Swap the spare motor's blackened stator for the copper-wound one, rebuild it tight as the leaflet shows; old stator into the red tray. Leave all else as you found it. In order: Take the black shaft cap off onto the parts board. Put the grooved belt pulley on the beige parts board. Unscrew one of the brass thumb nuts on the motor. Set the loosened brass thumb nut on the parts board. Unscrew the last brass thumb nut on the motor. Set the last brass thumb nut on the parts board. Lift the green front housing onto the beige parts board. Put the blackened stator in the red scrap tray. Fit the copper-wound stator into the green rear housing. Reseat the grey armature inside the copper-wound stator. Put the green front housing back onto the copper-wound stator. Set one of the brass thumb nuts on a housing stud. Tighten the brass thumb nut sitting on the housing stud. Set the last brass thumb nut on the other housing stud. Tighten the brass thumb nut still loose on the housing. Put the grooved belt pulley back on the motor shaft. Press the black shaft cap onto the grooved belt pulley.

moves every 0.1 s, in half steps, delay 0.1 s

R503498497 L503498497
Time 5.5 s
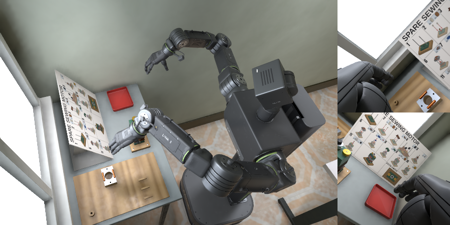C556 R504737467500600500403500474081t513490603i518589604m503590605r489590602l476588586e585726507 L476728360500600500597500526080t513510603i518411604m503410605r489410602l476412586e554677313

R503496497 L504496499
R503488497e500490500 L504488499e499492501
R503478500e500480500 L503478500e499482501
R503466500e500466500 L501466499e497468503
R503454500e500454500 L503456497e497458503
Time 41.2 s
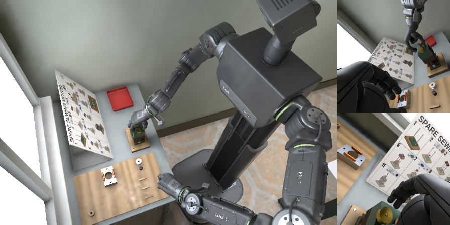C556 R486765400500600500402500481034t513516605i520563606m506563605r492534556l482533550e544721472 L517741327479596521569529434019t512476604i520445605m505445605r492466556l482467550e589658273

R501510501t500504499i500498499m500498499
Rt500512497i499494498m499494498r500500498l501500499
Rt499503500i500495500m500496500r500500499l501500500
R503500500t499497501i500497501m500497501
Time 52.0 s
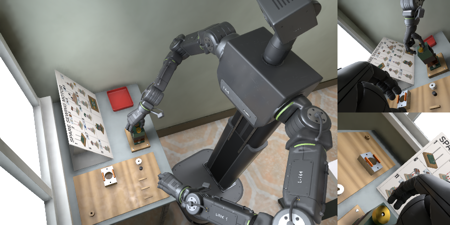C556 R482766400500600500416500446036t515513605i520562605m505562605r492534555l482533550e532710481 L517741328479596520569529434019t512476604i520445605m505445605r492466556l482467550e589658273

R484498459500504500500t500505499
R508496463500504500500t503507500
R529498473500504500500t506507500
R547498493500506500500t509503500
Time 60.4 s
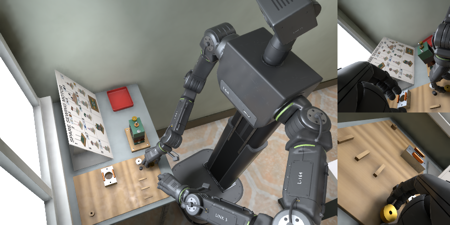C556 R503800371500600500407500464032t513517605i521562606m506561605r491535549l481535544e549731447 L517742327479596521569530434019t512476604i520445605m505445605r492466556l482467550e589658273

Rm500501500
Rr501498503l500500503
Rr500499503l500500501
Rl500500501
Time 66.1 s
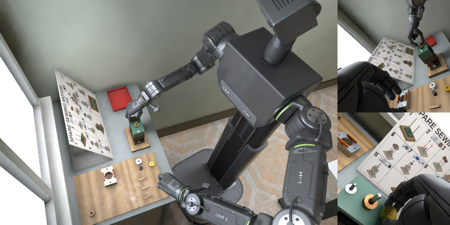C556 R479767415499600501409500459016t512525604i521553605m505554605r492533551l482533546e559723471 L517741328479596521569530434019t512476604i520445605m505445605r492466556l482467550e589658273

R503498500499380499500t503521492m499489495r500501498
R503498503499416499500t504520493i497490497l500501498
R503498503499454499500t504519493m500490496
Rm501491496r500501499
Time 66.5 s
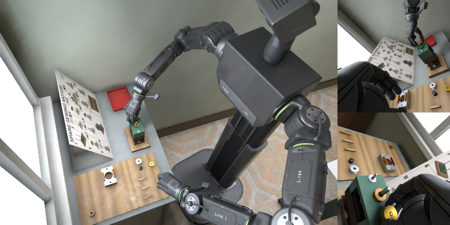C556 R479767415500600500450500413016t514525604i520553606m504553605r492534548l482534544e536703491 L517742328479596521569529434019t512476604i520445605m505445605r492466556l482467550e589658273

Rt501519493i498489496l500501499
Rt501521492i498488496m501490496
Rt501522492r500501499
Rt501511497i499494498m500494498
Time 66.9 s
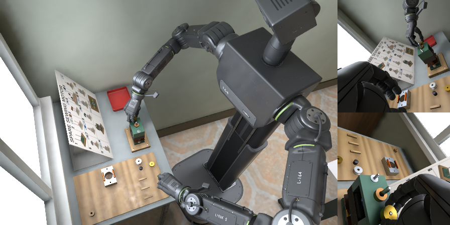C556 R479767415500600500452500412016t513525604i521553606m505554605r492535547l482535543e535702491 L517741328479596521569529434019t512476604i520445605m505445605r492466556l482467550e589658273

Rt501500500i499500500m499500500r500500501
Rt501499500i500501500m499501500r500499501
Rt501498500i499501500m500501500
Rt501498500i500502500m500501500
Rt500497500i500502500m500502500
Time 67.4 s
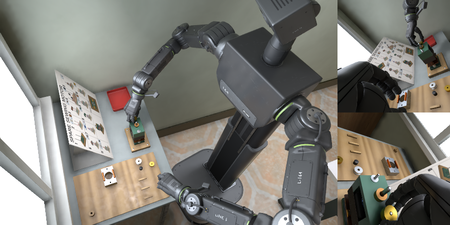C556 R480767415500600500452500412021t514523604i520556606m505557606r492535548l482535543e535702491 L517741328479596521569529434019t512476604i520445605m505445605r492466556l482467550e589658273

Rt499494500i500508499m500507499r500500502l501498502
Ri500506499m501508499r500500503l501497503
Rm501505500r500499503l500499504
Rm501500500r500499505l500500503
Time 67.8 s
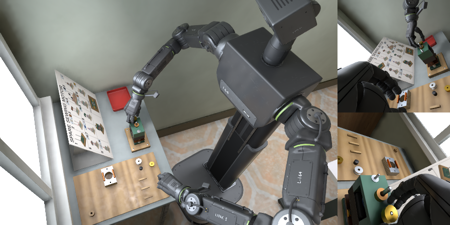C556 R480767415500600500452500412032t513518604i520562605m505563605r492534550l482533545e535702491 L517741328479596521569529434019t512476604i520445605m505445605r492466556l482467550e589658273

R491498497500502500500l500500502
R476496493500506500500r499501503
R463494483500508500500r500500501l500500501
R463496469500510500500r500500501l500500501
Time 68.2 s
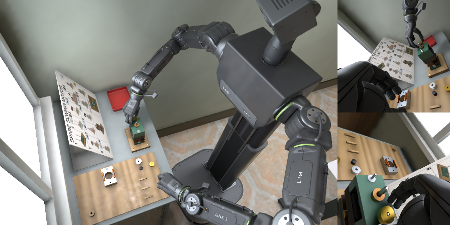C556 R477767415500600500451500413033t513517604i520563605m506562605r492534555l482533547e534702490 L517741328479596521569529434019t512476604i520445605m505445605r492466556l482467550e589658273

R473496459499510501500l500500501
R490498453499512501500l500500501
R511498460499512501500t503506500l500500502
R531498474500512500500t505507500
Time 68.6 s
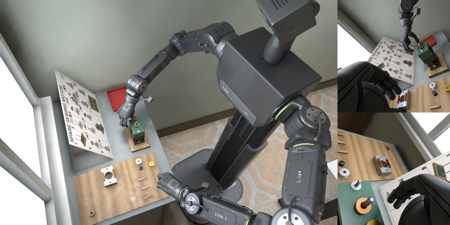C556 R473767409500600500446500416037t508513604i520563605m506562605r492534555l482533549e532707485 L517741328479596520569529434019t512476604i520445605m505445605r492466556l482467550e589658273

R542498497500510500500t508505500
R545498522500510500500t508501501
R536498541500510500500t507497501
R520500551500512500500t504493501
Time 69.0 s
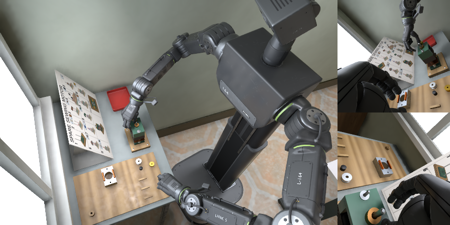C556 R478767408500600500441500419024t515526603i520563605m506562605r492534555l482533550e536709484 L517742327479596521569530434019t512476604i520445605m505445605r492466556l482467550e589658273

R498500545500512500500t500490502
R475502531500512500500t496489501
R460500506500510500500t495494501
R457500483501510501500t496498500
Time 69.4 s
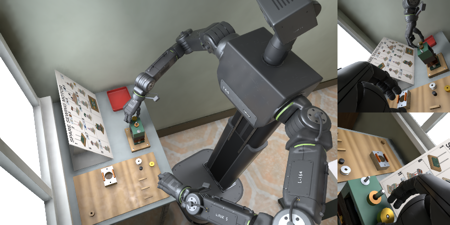C556 R476767415500600500435500424036t516514605i520563605m506562605r492534555l482533550e539707488 L517741328479596520569529434019t512476604i520445605m505445605r492466556l482467550e589658273

R467498465501510501500t497502500
R484496456501510501500t499505499
R504496459500510500500t501508499
R525496471500510500500t504509499
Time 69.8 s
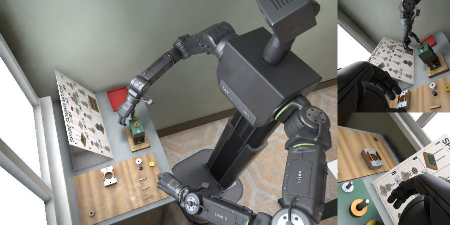C556 R472767410500600500431500428036t507514604i520563605m506562605r492534555l482533550e537712482 L517741328479596520569529434019t512476604i520445605m505445605r492466556l482467550e589658273

R542498491500512500500t507506500
R550498515500512500500t508502501
R543500534499512501500t507497501
R529500545500512500500t505492502
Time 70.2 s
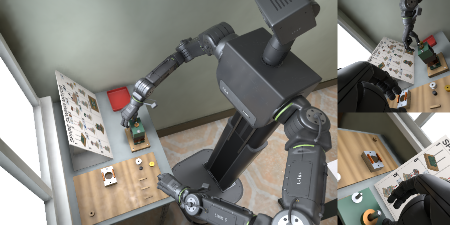C556 R477767409500600500427500431022t514527603i520563605m506562605r492534555l482533550e541714481 L517742327479596521569529434019t512476604i520445605m505445605r492466556l482467550e589658273

R505500547500512500500t500488502
R481500537500510500500t497487502
R462500516500510500500t494491501
R455500492500510500500t495496500
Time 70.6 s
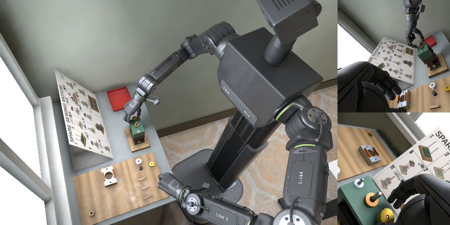C556 R477767415500600500423500436035t517515605i520563605m506562605r492534555l482533550e545712485 L517741328479596521569530434019t512476604i520445605m505445605r492466556l482467550e589658273

R460498472500510500500t496499500
R476498459500510500500t498503500
R497498460501510501500t500507500
R521498467500512500500t504509500
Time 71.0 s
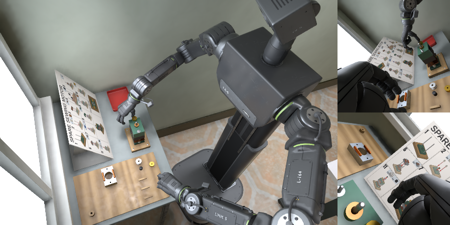C556 R471767412500600500420500441041t507508604i520563605m506562605r492534555l482533550e541715480 L517741328479596520569529434019t512476604i520445605m505445605r492466556l482467550e589658273

R539498486500512500500t508509500
R552498504499512501500t513506500
R553498524500512500500t514499501
R543498539500512500500t510492502
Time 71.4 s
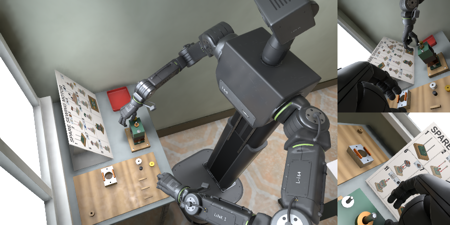C556 R475767409500600500416500446021t511528602i520563605m506562605r492534555l482533550e545718477 L516742327479596521569529434019t512476604i520445605m505445605r492466556l482467550e589658273

R529500542t505485503
R513500532t499485503
R504502518500502500500t497489501
R500500506t494498500
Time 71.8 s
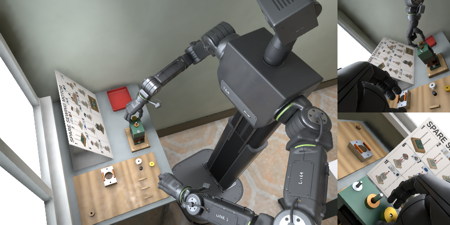C556 R480766415500600500414500449034t519516605i520563605m506562605r492534555l482533550e551716481 L517741328479596521569530434019t512476604i520445605m505445605r492466556l482467550e589658273

Rt494502500
hold
hold
hold
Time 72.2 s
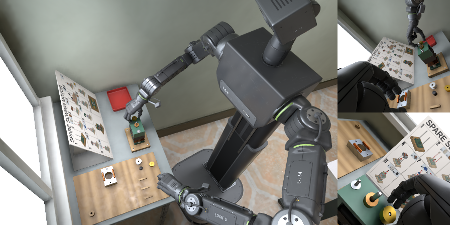C556 R479767415500600500414500450034t513516605i520563605m506562605r492534555l482533550e551716481 L517742327479596521569529434019t512476604i520445605m505445605r492466556l482467550e589658273

hold
R504498501
hold
hold
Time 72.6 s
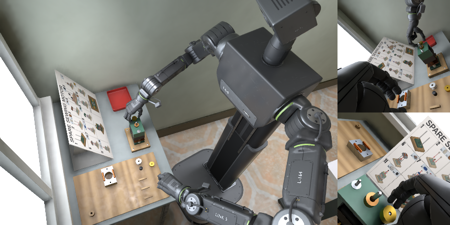C556 R480766415500600500414500450033t513516605i520563605m506562605r492534555l482533550e551716481 L517742327479596521569529434019t512476604i520445605m505445605r492466556l482467550e589658273

hold
R486498506500502500500
R469498506500504500500
R453498499500506500500
R452500486
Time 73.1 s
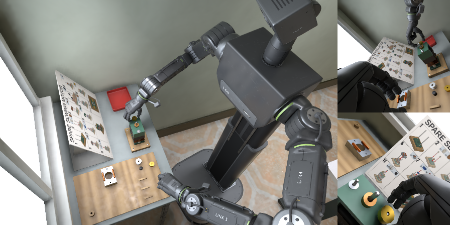C556 R477766416500600500413500451034t513516605i520563605m506562605r492534555l482533550e549716481 L517741327479596521569529434019t512476604i520445605m505445605r492466556l482467550e589658273

R462498471500506500500
R477498461t501506499
R502498460499506501500t505508499
R525498469499506501500t508508500
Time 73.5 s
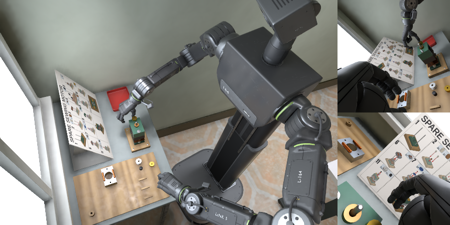C556 R471766413501600500412501453038t506512604i520563605m506562605r492534555l482533550e545718476 L517741328479596520569529434019t512476604i520445605m505445605r492466556l482467550e589658273

R547498487499506501500t510504500
R555498509500506500500t509499501
R550500529500506500500t506495501
R531500542500506500500t502491502
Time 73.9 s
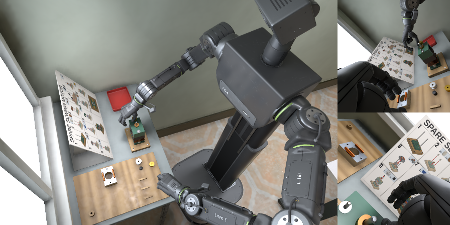C556 R475766409500600500410500455024t515526603i520563605m506562605r492534555l482533550e549720475 L517742327479596521569529434019t512476604i520445605m505445605r492466556l482467550e589658273

R503500542500506500500t499491501
R478500531500506500500t496496500
R459500510500506500500
R452500492t496500500
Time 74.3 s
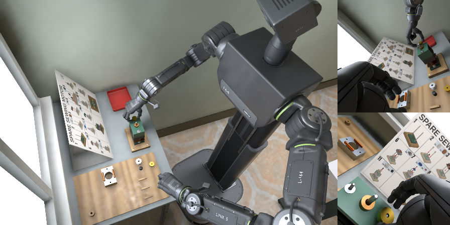C556 R477766416500600500409500459034t515516604i520563605m506562605r492534555l482533550e551719478 L517741328479596521569529434019t512476604i520445605m505445605r492466556l482467550e589658273

R459498473501506501500
R474498463t499507500
R500498460500506500500t503510500
R524498467500506500500t507509500
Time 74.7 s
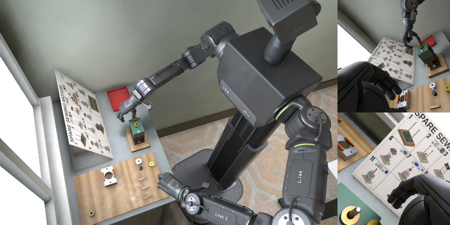C556 R470766413500600500408500462037t505513604i520563605m506562605r492534555l482533550e547721473 L517741328479596520569529434019t512476604i520445605m505445605r492466556l482467550e589658273

R545498483500506500500t509505500
R555498504500506500500t509500501
R551498525500506500500t507495502
R536500538500506500500t504490502
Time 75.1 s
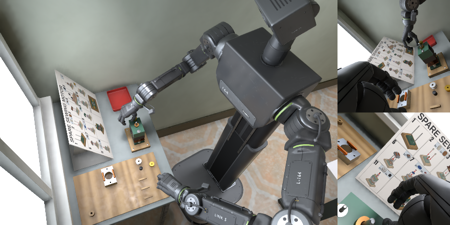C556 R475766410500600501407500464022t514528602i520563605m506562605r492534555l482533550e550722472 L517742327479596521569529434019t512476604i520445605m505445605r492466556l482467550e589658273

R509500542500506500500t499488502
R482500536500506500500t497490501
R459500516500506500500t495496500
R450500496500506500500t496500500
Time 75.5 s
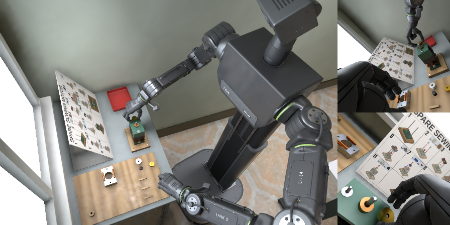C556 R478766416500600500406500467034t517516605i520563605m506562605r492534555l482533550e554721476 L517741328479596521569530434019t512476604i520445605m505445605r492466556l482467550e589658273

R457498478500506500500t496503499
R471496466499506501500t499507499
R495496462499506501500t503510499
R519498466t507509500
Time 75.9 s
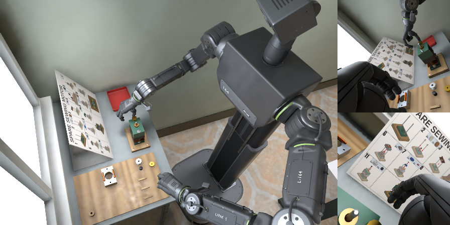C556 R471766415500600500405500470038t506511604i520563605m506562605r492534555l482533550e549722472 L517741328479596520569529434019t512476604i520445605m505445605r492466556l482467550e589658273

R544500481500506500500t509505500
R557498499500506500500t508499501
R555500521500506500500t507495501
R544500535500506500500t503490502
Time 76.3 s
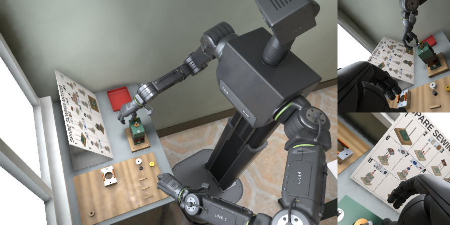C556 R474766411500600500404500473023t514527602i520563605m506562605r492534555l482533550e552724469 L517742327479596521569529434019t512476604i520445605m505445605r492466556l482467550e589658273

R526500531t499492502
Rt497495501
R503500506t496498500
hold
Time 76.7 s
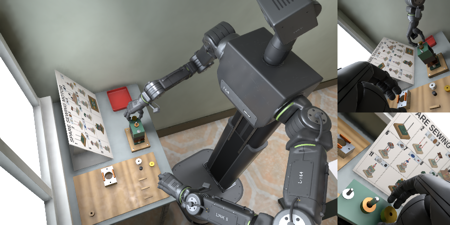C556 R480766415500600500403500475033t516516605i520563605m506562605r492534555l482533550e558723472 L517741328479596521569530434019t512476604i520445605m505445605r492466556l482467550e589658273

R503498500
hold
R504500501t499506500i500495500m500495500
R503502503t499510500i500490500m500490500
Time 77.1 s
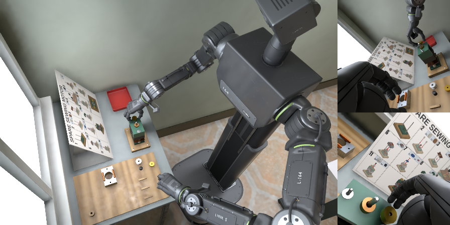C556 R480766415500600500403500476034t513516604i520563605m506562605r492534555l482533550e558723473 L517742327479596521569529434019t512476604i520445605m505445605r492466556l482467550e589658273

R503504503t500503500i499499500m500499500
Rt501509498i499497499m499497499r500500498l501500498
R503502500t501512497i499496499m499495498
Rt501515496i499492499m499492498r500500497
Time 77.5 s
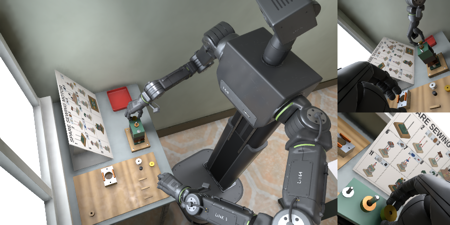C556 R480767415500600500403500476022t513523604i520558605m506558605r492534555l482533550e558723473 L517742327479596521569529434019t512476604i520445605m505445605r492466556l482467550e589658273

Ri499493499l500500498
Rt501513496i499493498m500492498r500500498
R501500501500492500500i499492498m500492497r500500498l500500498
R501498501500476500500t501514495r500500498l501500498
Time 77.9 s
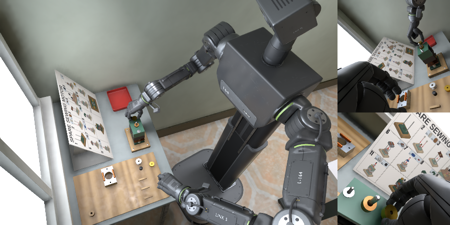C556 R480767415500600500403500475017t513526604i519555605m505556605r492533552l482533547e558722473 L517741327479596521569529434019t512476604i520445605m505445605r492466556l482467550e589658273

R501498501500462500500i499493498r500500498
R501498501500456500500r500500498l500501498
R501498501500452500500
R501496501500452500500
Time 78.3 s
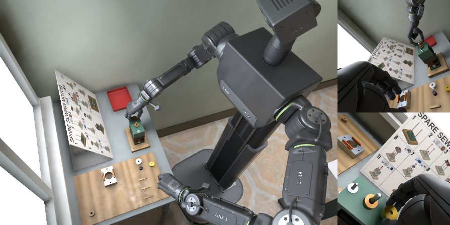C556 R480767415500600500409500460017t513526604i519555605m505555605r492533550l483533545e554719478 L517741327479596521569529434019t512476604i520445605m505445605r492466556l482467550e589658273

R501494501500460500500t500514496r499501499l500501499
R503488500
R503480500500488500500
R503468500
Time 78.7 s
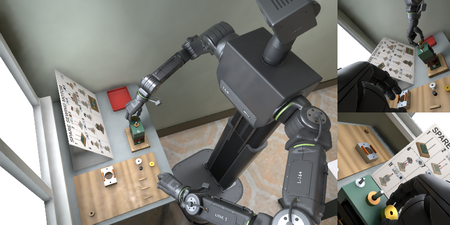C556 R480766415500600501420500440017t513525604i519555605m505555605r491534548l482534544e547712485 L517741328479596521569529434019t512476604i520445605m505445605r492466556l482467550e589658273

R503460500r500501499l500501499
R503458500
R501464501
hold
